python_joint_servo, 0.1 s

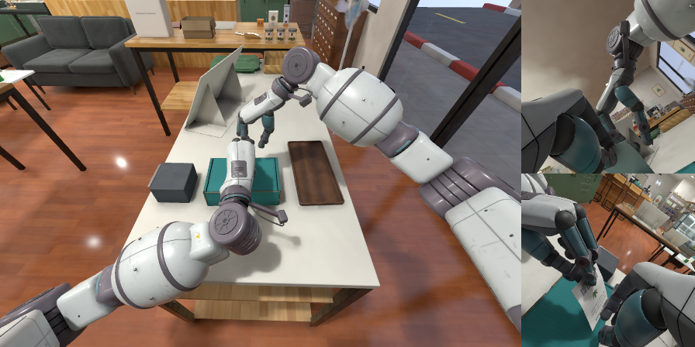R joints 91 28 -55 91 88 -81 -37, 737 13 960, 0 0 -100, -1 100 0, 10, tips 21 43 153, 30 73 155, 6 74 155. L joints 56 32 -58 133 -45 -80 64, 662 50 982, 83 10 -55, -55 -2 -83, 0, tips 21 -49 153, 25 -65 155, 9 -56 78. Torso joints 421. Base. Head 0 47. Camera 221 0 1373, 68 0 -73, 0 -100 0
right.servo_j([1.596, 0.490, -0.955, 1.596, 1.537, -1.410, -0.647])
right.gripper.move(0.010)
right.move_thumb(0.021, 0.043, 0.153)
right.move_index(0.030, 0.073, 0.155)
right.move_middle(0.006, 0.074, 0.155)
left.servo_j([0.969, 0.563, -1.008, 2.326, -0.794, -1.398, 1.125])
left.gripper.move(0.000)
left.move_thumb(0.021, -0.049, 0.153)
left.move_index(0.025, -0.065, 0.155)
left.move_middle(0.009, -0.056, 0.078)
torso.move(0.421)
base.move(0.000, 0.000, 0.000)
head.move(-0.002, 0.822)

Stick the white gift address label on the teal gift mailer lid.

right.servo_j([1.599, 0.457, -0.970, 1.591, 1.516, -1.398, -0.622])
right.move_thumb(0.021, 0.043, 0.154)
right.move_middle(0.006, 0.073, 0.155)
left.servo_j([0.922, 0.573, -1.067, 2.249, -1.055, -1.312, 1.282])
left.move_thumb(0.022, -0.055, 0.151)
left.move_index(0.026, -0.059, 0.152)
head.move(-0.004, 0.821)
